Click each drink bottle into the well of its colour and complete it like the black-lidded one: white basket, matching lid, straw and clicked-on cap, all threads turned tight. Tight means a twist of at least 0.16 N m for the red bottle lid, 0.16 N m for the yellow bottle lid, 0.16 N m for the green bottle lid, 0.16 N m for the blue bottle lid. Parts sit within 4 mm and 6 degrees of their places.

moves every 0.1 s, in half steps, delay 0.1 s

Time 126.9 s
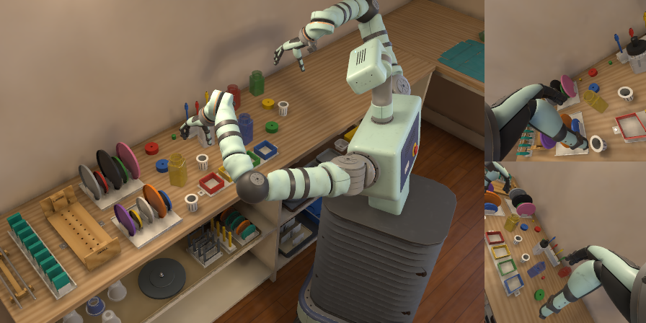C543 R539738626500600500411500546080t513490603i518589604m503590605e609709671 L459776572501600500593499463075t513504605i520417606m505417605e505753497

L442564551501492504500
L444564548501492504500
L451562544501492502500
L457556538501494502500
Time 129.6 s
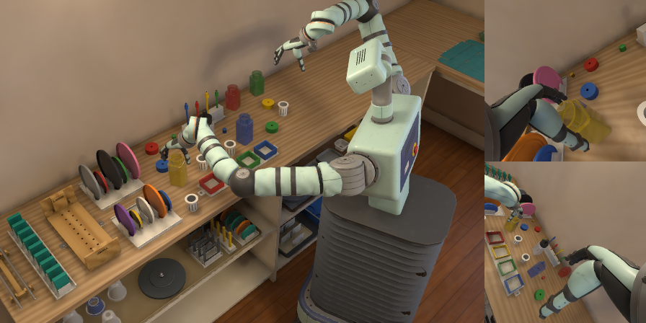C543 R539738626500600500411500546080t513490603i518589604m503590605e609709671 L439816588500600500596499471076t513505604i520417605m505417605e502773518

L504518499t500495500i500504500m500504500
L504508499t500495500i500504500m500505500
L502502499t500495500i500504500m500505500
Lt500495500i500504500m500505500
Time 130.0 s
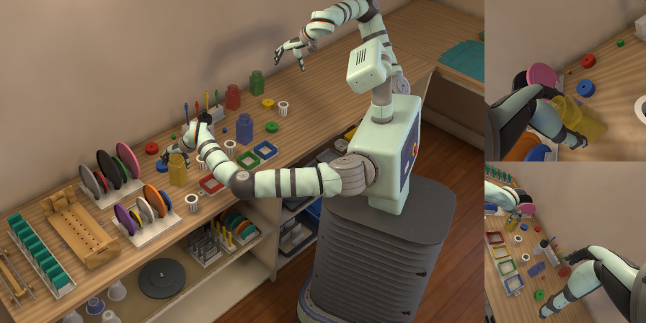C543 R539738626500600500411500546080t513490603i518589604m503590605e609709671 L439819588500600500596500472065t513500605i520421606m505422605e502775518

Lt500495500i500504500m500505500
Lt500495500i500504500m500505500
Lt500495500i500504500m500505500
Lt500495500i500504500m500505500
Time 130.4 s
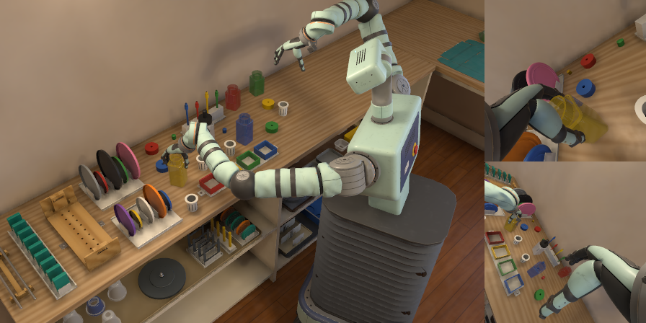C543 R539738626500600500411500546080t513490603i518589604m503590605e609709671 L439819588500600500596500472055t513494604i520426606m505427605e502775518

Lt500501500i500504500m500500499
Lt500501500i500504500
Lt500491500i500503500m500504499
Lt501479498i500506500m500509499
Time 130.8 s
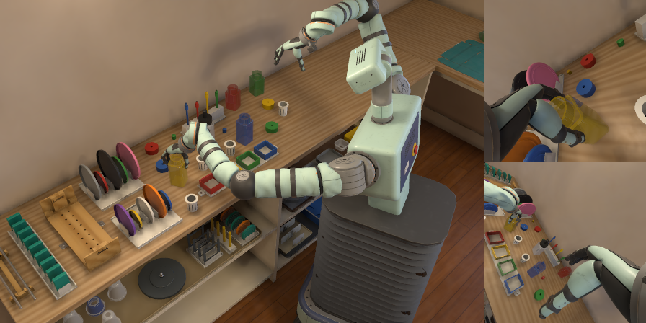C543 R539738626500600500411500546080t513490603i518589604m503590605e609709671 L439819588500600500596500472054t513495605i520429606m505428605e502775518

L504494499t502472495i499510499m500513498
L504484499t501474496i499511499
L504470499i499513499m500514498
L509448502500504500500
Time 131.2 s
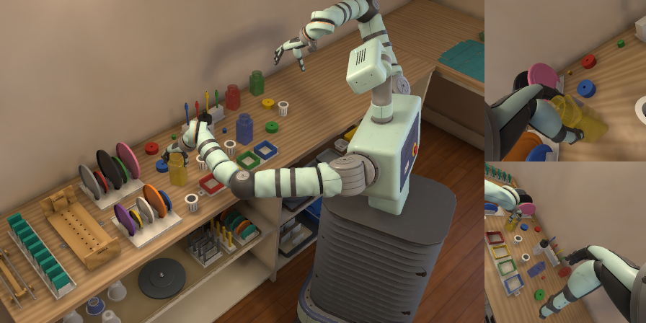C543 R539738626500600500411500546080t513490603i518589604m503590605e609709671 L439816588500600500596500472050t513492605i520429605m505429605e502774518

L520428504500506500500
L544422508500512500500t502474495
L568428511500520500500e499466475
L588450515500528500500e501474470
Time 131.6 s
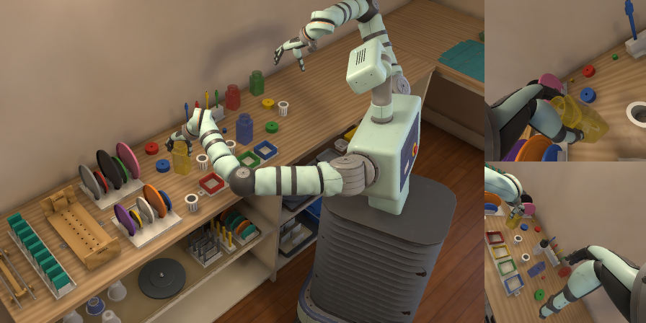C543 R539738626500600500411500546080t513490603i518589604m503590605e609709671 L448801590500600500593500463050t513492605i520429605m506429605e501767514

L601474517500532500500
L608492520499534498500
L608504520499534498500
L599512518499532498500
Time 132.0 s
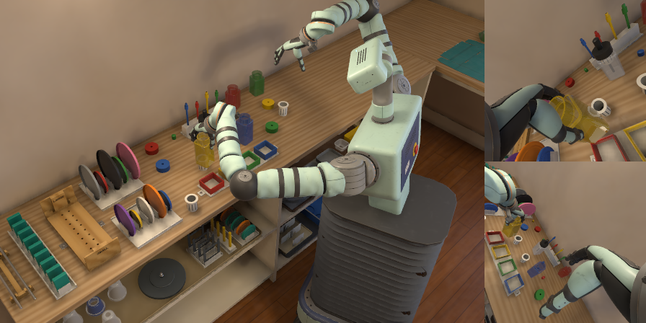C543 R539738626500600500411500546080t513490603i518589604m503590605e609709671 L470799594499600500581501441050t513492605i520429606m506429605e502765507

L591516516499528498500
L573520513499522496500
L555524510499518496500
L533522507
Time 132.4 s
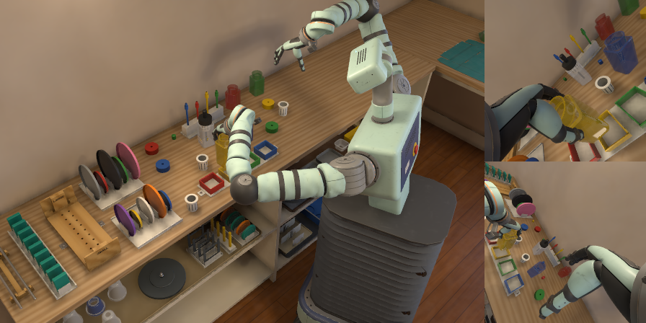C543 R539738626500600500411500546080t513490603i518589604m503590605e609709671 L486804597500600499569499428050t513492605i520429606m506429605e502768506

L515516502502504499500
L506508500
hold
hold
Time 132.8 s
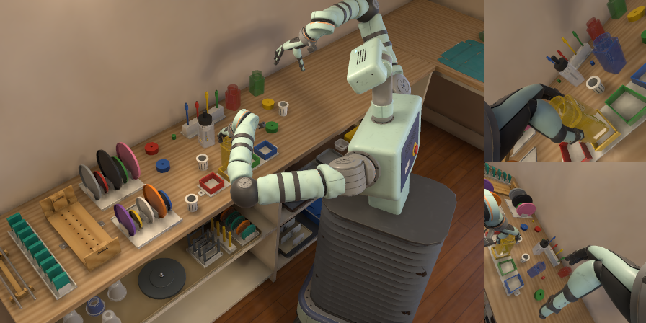C543 R539738626500600500411500546080t513490603i518589604m503590605e609709671 L488806597500600500568500427050t513492605i520429606m506429605e502770506

hold
L504504499498502501500
L503512497497502503500
L501520498
L501524498501500502500
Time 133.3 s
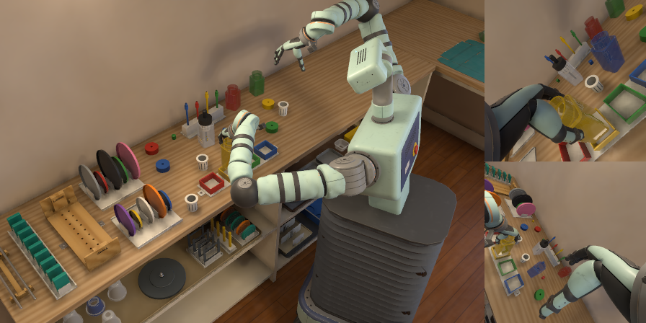C543 R539738626500600500411500546080t513490603i518589604m503590605e609709671 L488809597499600498567500426050t513492605i520429606m506429605e503771506

L502522499
L504516499
L504508499
L502500499
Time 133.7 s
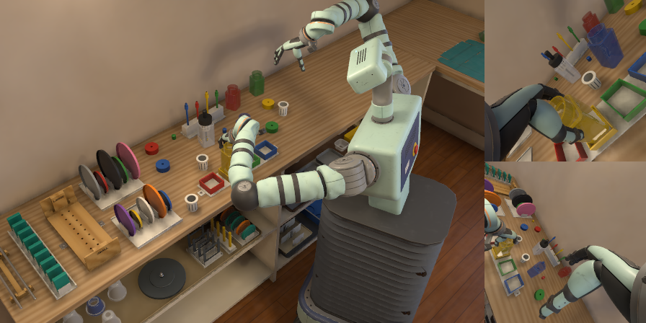C543 R539738626500600500411500546080t513490603i518589604m503590605e609709671 L488814597498600499567500426050t513492605i520429606m506429605e503774505

hold
hold
L502504499t502469493i499515498m499517496
L502512499t504456485i498523496m499524493
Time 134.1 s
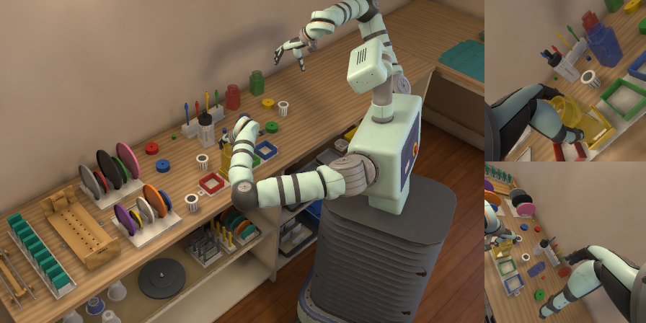C543 R539738626500600500411500546080t513490603i518589604m503590605e609708671 L488815597498600499567500426050t513492605i520429605m505429605e503774505

L502514499t504454483i498524495m499525492
L504512499t504453482i498526495m499526492
L504512499
L502510499
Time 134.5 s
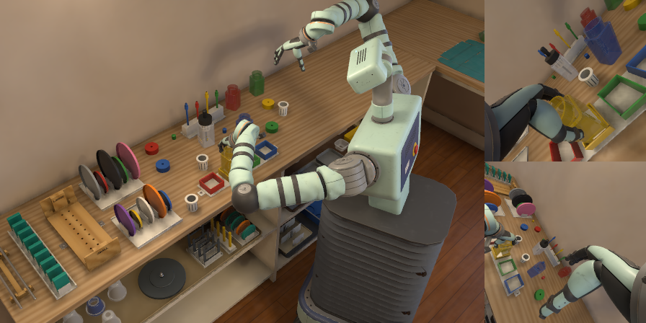C543 R539738626500600500411500546080t513490603i518589604m503590605e609708671 L488817597498600499567500426049t513491605i519429605m504429605e503776505

L502514499
L502520499
L499522498
L499524498
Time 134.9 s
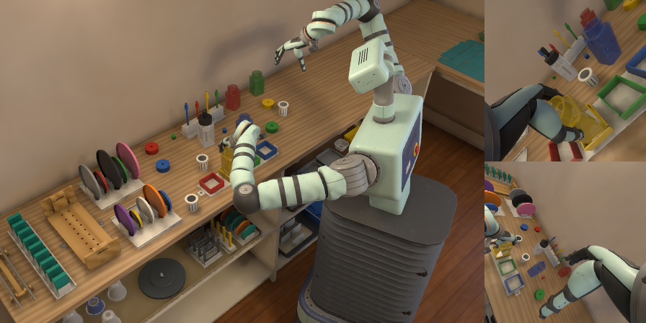C543 R540738626500600500411500546080t513490603i518589604m503590605e609709671 L488818597498600499567501426049t513491604i519429605m504429605e503777506

hold
L499524498
hold
hold
L501512498
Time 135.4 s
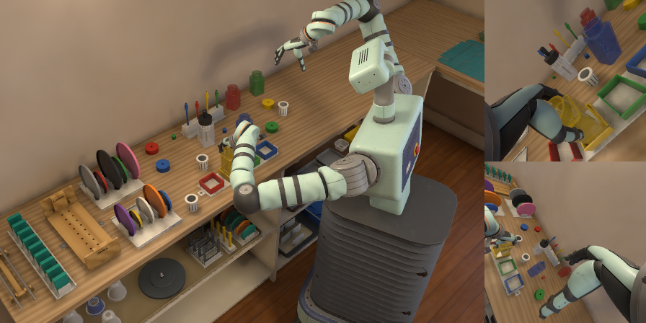C543 R540738626500600500411500546080t513490603i518589604m503590605e608709671 L488818597498600499567501426049t513491604i519429605m504430605e503777506

L501502498
L501498498
L501492498
L504490499
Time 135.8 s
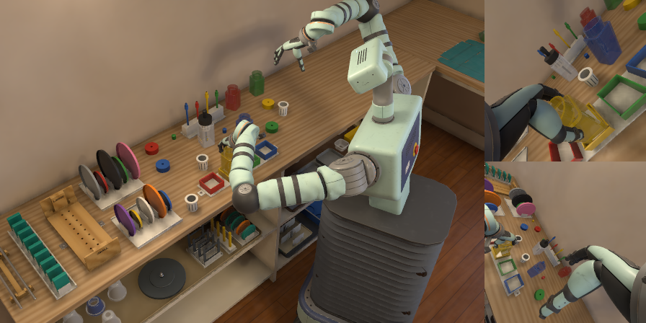C543 R539738627500600500411500546080t513490603i518589604m503590605e609709671 L488818597499600499567500426049t513491604i519429605m504430605e503776505

L504490499
hold
hold
R507502508 L502490499500498500500t502462489i499519497m501520495
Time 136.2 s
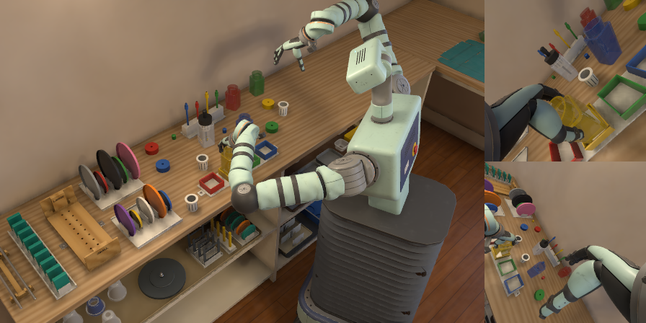C543 R539738627500600500411500546080t513490603i518589604m503590605e609708671 L488817597499600499567500426049t513491604i519429605m504430605e503776505

R510508520 L502490499500496500500t500486499i500507500m500507499
R515518542498502501500 L504490499501498502500t500501500i500499500m499500500
R519530561498504501500 L504490499501502502500t500501500i500499500m499499500
R523538577500504500500 Lt500501500i500498500m499499500
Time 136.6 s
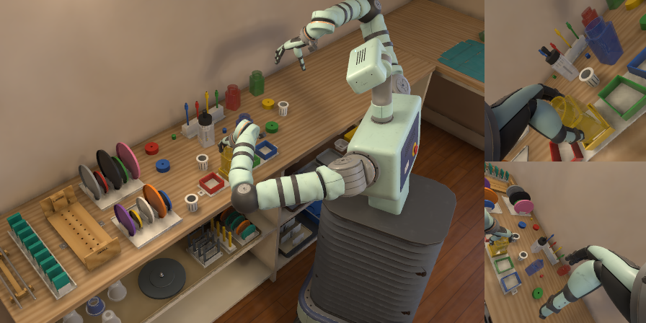C543 R541743635500600499412500547080t513490603i518589604m503590605e614713677 L488817597498600499568501426054t513494605i519427606m504428606e503776505

R526542586502504499500 Lt500501500i500498500m500498500
R525544591500504500500 L502486499t500505499i500495500m500495500
R525546591500504500500 L502474499t500510499i500489500m501488499
R527546590502504499500 L502454499t500510500i500489500
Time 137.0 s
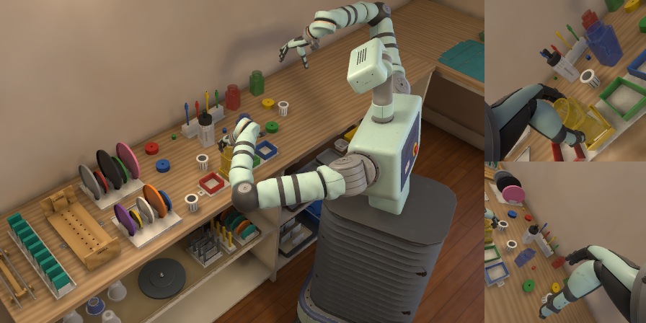C543 R547753655500600499413500550080t513490603i518589604m503590605e628723686 L488814597498600499568501426064t513498604i519421606m504422606e503774505

R529544589502504499500 L502436499t500503501i500496500m501496500
R531544589500504500500 L505438509t500503500i500497499m501496500
R530544587500504500500 L508448527i501499500m501499500
R531544589500504500500 L515462556499496498500i501500500m501500500
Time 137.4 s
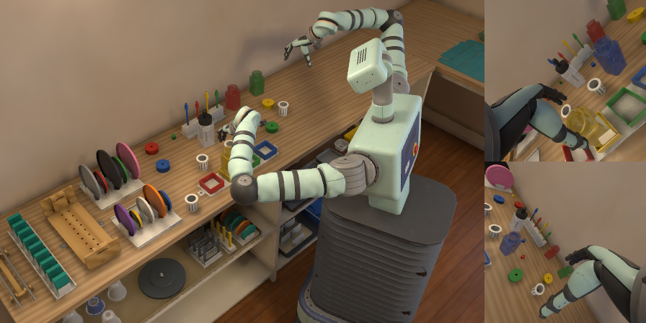C543 R553763675500600499415500552080t513490603i518589604m503590605e642732690 L489802600498600499568501426077t513504604i520414605m505415605e502767509

R533544588502504499500 L522474581499492498500i500502500
R535544588502506499500 L526484594500492500500
R536544585 L528490600502492499500
R536544583501504502500 L529496602502492499500
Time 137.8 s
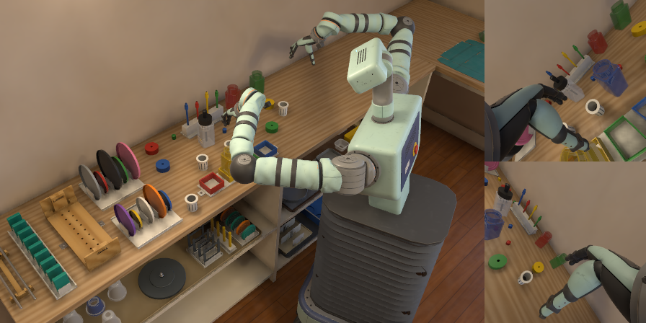C543 R560774695500600499416500555080t513490603i518589604m503590605e654738689 L494798620500600498572499431076t513505604i520416605m506416605e502764530

R535544581501504502500 L528500600502492501500
R533546574500504500500 L526506592502492501500
R529546562502504499500 L523510583502494501500
R522542546 L518516566502496501500
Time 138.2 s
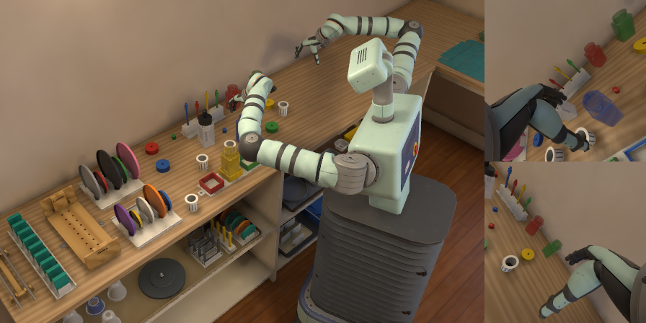C543 R567785712499600499418500557080t513490603i518589604m503590605e660741687 L499799641500600498576499435076t513505604i520416605m506416605e510764552

R515534529 L514522546502496499500
R508524514 L508520525
R503514503 L503514510
R501506498500502500500 L502506499502500501500
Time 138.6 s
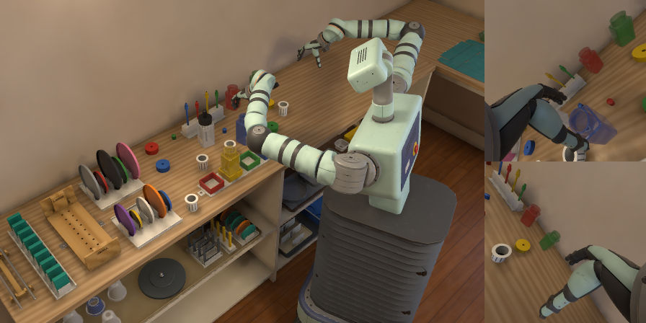C543 R569792717499600500418500557080t513490603i518589604m503590605e661741687 L501804649500600499577499436076t513505604i520416605m506416605e514766559

hold
R501496498
hold
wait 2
R501494496
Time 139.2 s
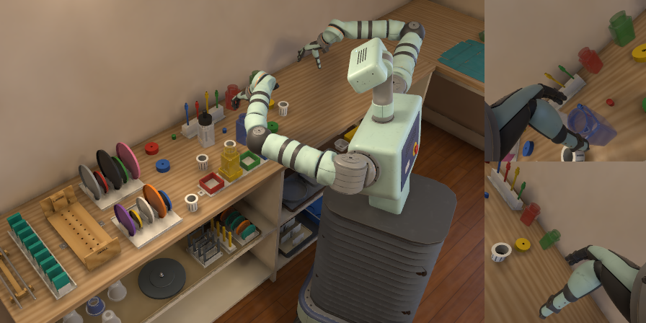C543 R569792717499600499418500558080t513490603i518589604m503590605e661741687 L501805649500600499577500436076t513505604i520416605m506416605e514766559

R500492494 L499498496
hold
L501496496
hold
hold
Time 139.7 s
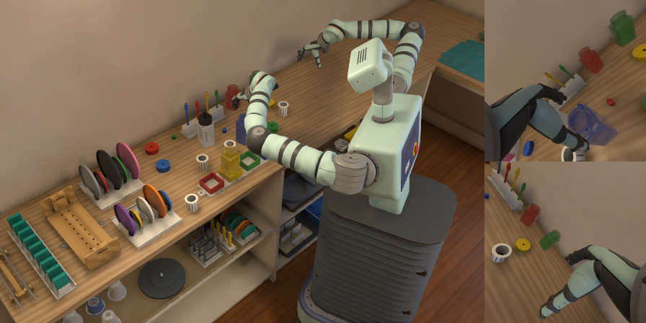C543 R569791716499600499418500558080t513490603i518589604m503590605e661741687 L501805649500600499577500436076t513505604i520416605m506416605e514766559

L501506496
L501518496
L503534495
L503546497
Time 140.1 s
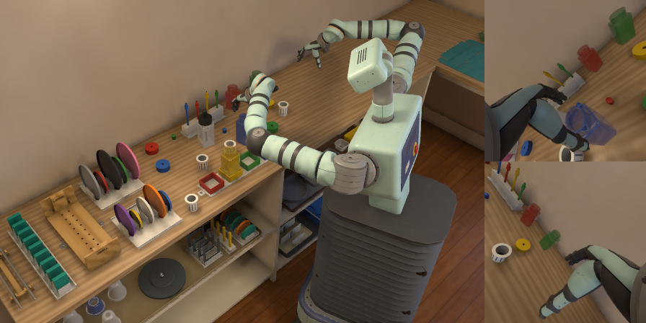C543 R569791716499600499418500558080t513490603i518589604m503590605e661741687 L501809648500600499577500436076t513505604i520416605m506416605e513769558

L501546498
L501540498t500495500i500503500m500503500
L501528496t500493500i500505500m500505500
L501516496t500493500i500505500m500505500
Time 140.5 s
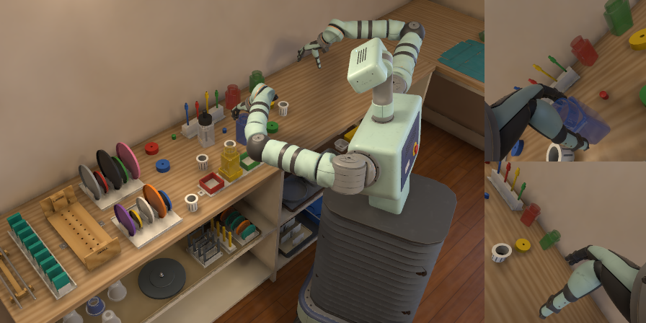C543 R569792716499600499418500558080t513490603i518589604m503590605e661741687 L501818648500600499577500436070t513501604i520419605m506418605e514774558

L501506498t500493500i500505500m500505500
Lt499493500i500505500m500505500
Lt499493500i500505500m500505500
Lt500494500i500505500m500505500
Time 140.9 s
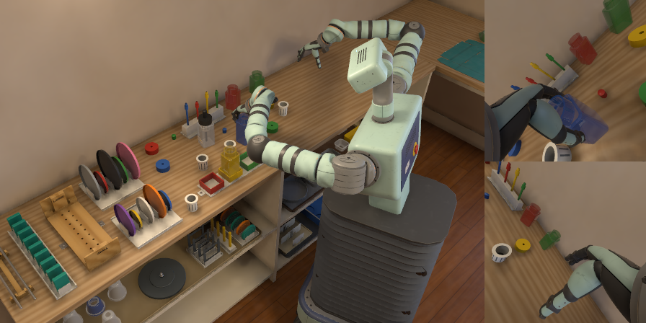C543 R569791716499600499418500558080t513490603i518589604m503590605e661741687 L501820648500600499577500436056t513493604i520425605m506424605e514775558

Lt500495500i500505500m500505500
Lt500500501i501500500m500502500
Lt500490500i500504500m500504500
Lt501480498i500508500m500507499
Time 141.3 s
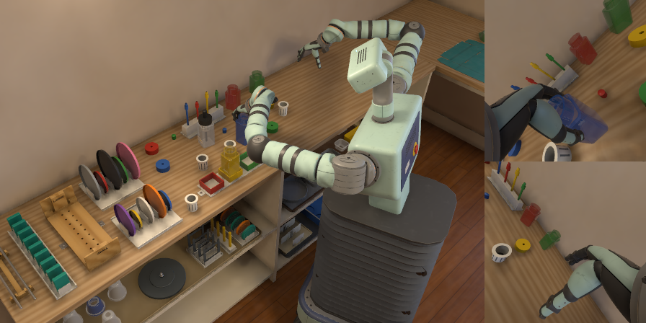C543 R569792716499600499418500558080t513490603i518589604m503590605e661741687 L501820648500600499577500436053t512493605i520427605m506427605e514775558

Lt502473495i499513499m499511498
Lm499512498
L501494496t502474495i499514499m499513498
L501486496t502475495
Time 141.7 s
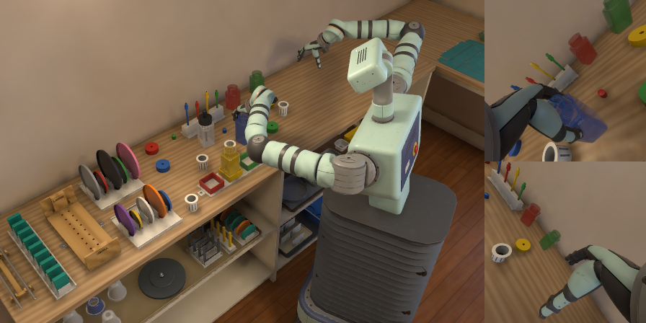C543 R569792716499600499418500558080t513490603i518589604m503590605e661741687 L501820648500600499577500436050t513490605i520427605m505427605e514775558

L503476497
L507460494
L511444488500502500500
L524438474500504500500
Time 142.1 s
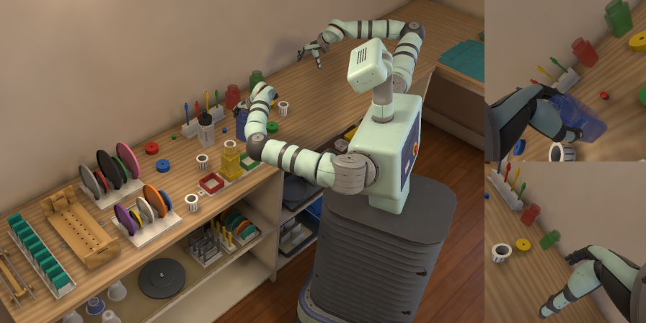C543 R569792716499600499418500558080t513490603i518589604m503590605e661741687 L502812647500600500577500436050t513490605i520427605m505427605e513771557

L540442459500508500500e478466469
L552456445500510500500
L561472438500512500500
L559486440498512499500
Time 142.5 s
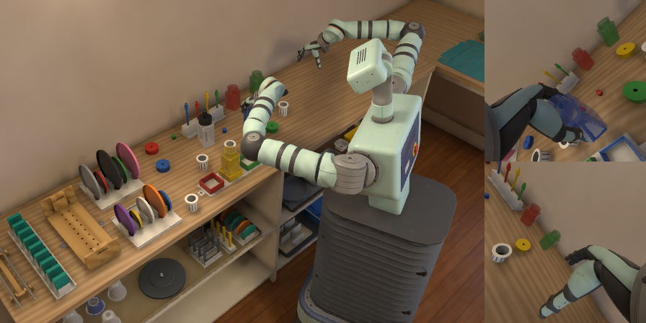C543 R569791716499600499418500558080t513490603i518589604m503590605e661742687 L512803637499600501572501430050t513490605i520427605m505427605e508765548

L553500446498510499500
L540512461499508498500
L527518473
L516518483498502499500
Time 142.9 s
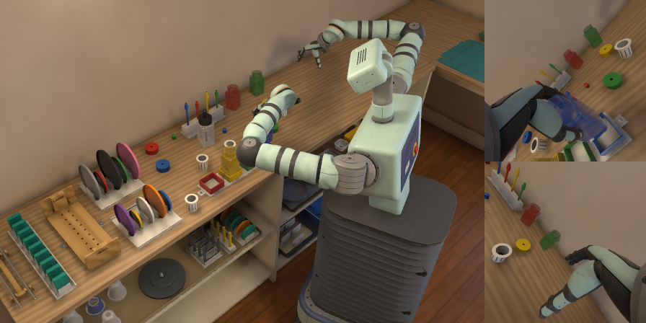C543 R569791716499600499418500558080t513490603i518589604m503590605e661742687 L521805628500600500568500426050t513490605i520427605m505427605e506766543

L508512491498502501500
hold
hold
L501498498
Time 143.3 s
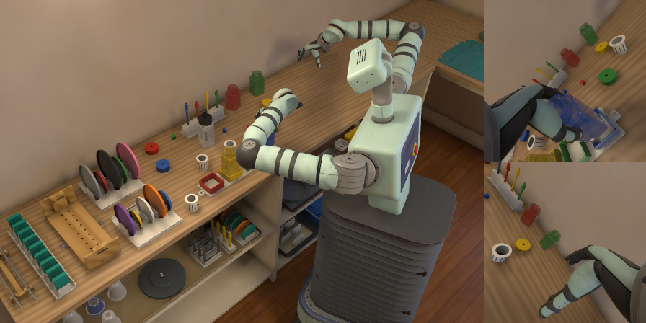C543 R569791716499600499418500558080t513490603i518589604m503590605e661742687 L522807628499600499567500426050t513490605i520427605m505427605e505767543

hold
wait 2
L501504496
L501512498
L501518498
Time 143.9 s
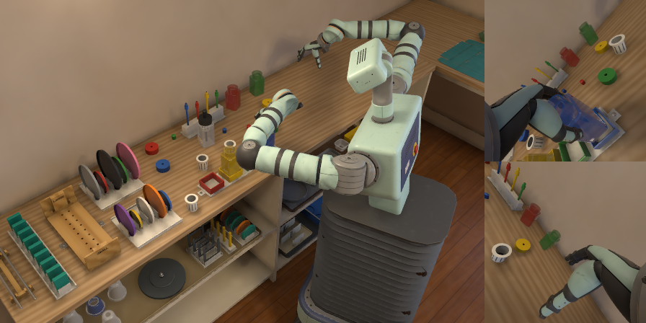C543 R569791716499600499418500558080t513490603i518589604m503590605e661742687 L522809628499600499567500426050t513490605i520427605m505427605e506768542

L501522498
L499520498502500499500
L501516496
L501508496
